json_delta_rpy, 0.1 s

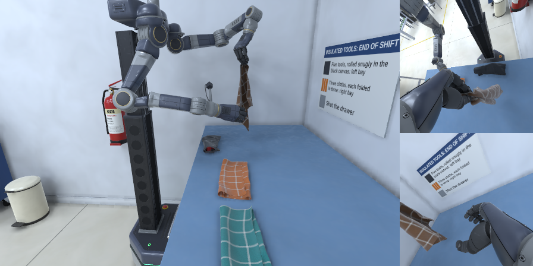R 436 -136 1061, 24 89 -38, 97 -26 1, 60, tips 15 10 124, 21 84 125, 4 84 125, -13 85 122, -27 87 110. L 489 66 1299, 25 15 -96, 80 52 29, 0, tips 13 -40 125, 22 -51 126, 3 -48 126, -13 -47 121, -28 -48 109. Base. Camera 389 -1168 1282, -12 95 -30, 99 11 -4

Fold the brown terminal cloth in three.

{"left": {"position": {"x": -1.4, "y": 0.2, "z": 0.2}, "rotation": {"roll": 0.5, "pitch": 0.1, "yaw": -1.0}}}
